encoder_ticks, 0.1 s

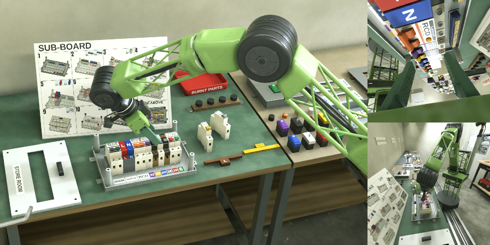R joints -14 49 74 -20 85 -31, 908 129 97, -34 -45 -83, 79 -62 0, 56. Torso joints 566. Base. Camera 176 1213 1165, 40 -68 -61, -84 -54 5
1886,2607,2895,1817,3015,1699,56,566,0,0,2048

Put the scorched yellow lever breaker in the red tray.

1886,2614,2900,1816,3003,1703,56,566,0,0,2048
